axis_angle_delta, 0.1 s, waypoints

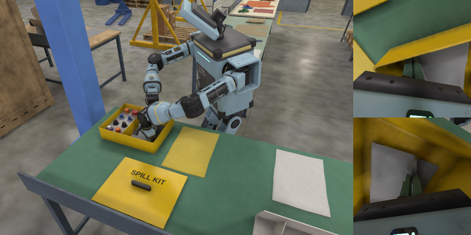R 435 -13 42, 0 0 -100, -99 13 0, 5. L 521 150 44, 0 -1 -100, 29 -96 1, 3. Base. Camera 700 1193 996, -26 -76 -59, -94 34 -1

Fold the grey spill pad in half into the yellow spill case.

right position: -0.2 0.1 -0.5; rotation: -0.26 0.07 0.96 0.4; gripper: 0.4
left position: 0.0 0.2 -0.6; rotation: 0.60 0.25 -0.76 0.2; gripper: 0.0
base: 0.0 0.0 0.0
